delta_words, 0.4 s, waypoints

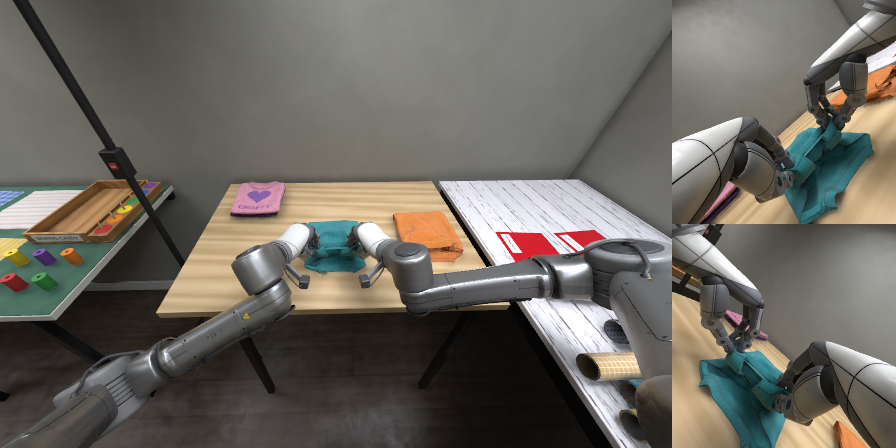R 55 496 477, -18 88 43, -35 -47 81, 0, tips 18 47 132, 25 62 135, 6 61 135, -12 58 132. L -68 496 473, 17 88 44, -31 47 -83, 0, tips 18 -46 132, 25 -62 135, 6 -61 135, -11 -57 132. Base. Camera 561, 0 65 76, 100 0 0

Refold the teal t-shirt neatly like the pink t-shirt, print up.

R down 18 near 8 tipaway 2 ccw 1 tipleft 1t500509496i499492497m500497498r500501500 L down 17 near 7 tipaway 2t500490496i499509497m500504498r500500500 B500500500
